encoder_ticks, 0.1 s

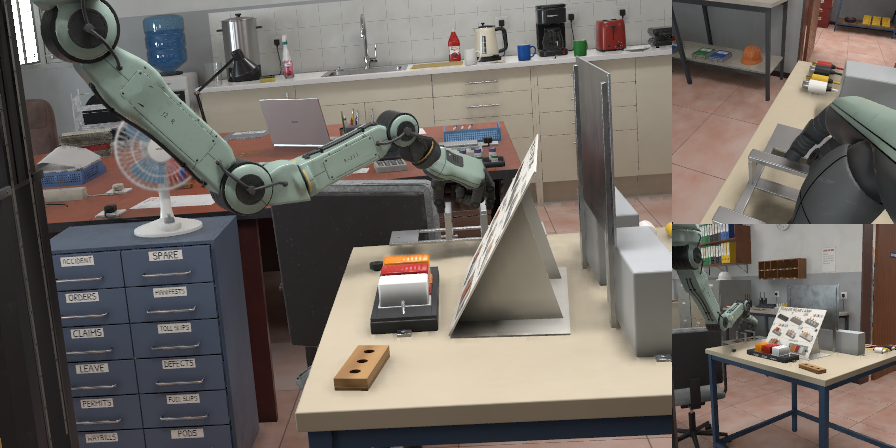R joints -29 34 73 3 -61 42, 730 420 101, 2 52 -86, 100 -4 0, 54, tips 19 7 149, 20 107 150, 8 53 80, -13 49 71. Torso joints 673. Base. Camera 655 -1916 557, -8 98 -20, 99 7 -9
1718,2436,2882,2079,1356,2521,54,19,7,149,20,107,150,8,53,80,-13,49,71,673,0,0,2048

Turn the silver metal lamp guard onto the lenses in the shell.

1723,2429,2987,2081,1259,2520,39,21,35,147,22,78,148,8,53,77,-13,50,68,673,0,0,2048
